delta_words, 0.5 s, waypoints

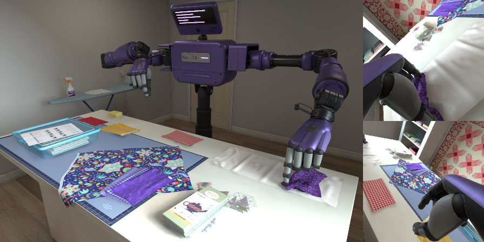R -236 347 1620, 14 98 -11, -18 -8 -98, 25, tips 26 46 218, 37 118 220, 3 76 129, -18 70 116, -38 68 104. L 493 562 951, -1 100 0, 76 0 66, 113, tips 26 13 218, 26 -176 219, 10 -76 129, -17 -70 115, -37 -68 104. Camera 591, -1 32 95, 100 2 0

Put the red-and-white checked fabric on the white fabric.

R right 0 close 1t500500500i499499500m500500500r499500500l501500500 L right 3 up 20 near 1 tipaway 0 close 1t500500500i500500500m500500500r500499500l501500500
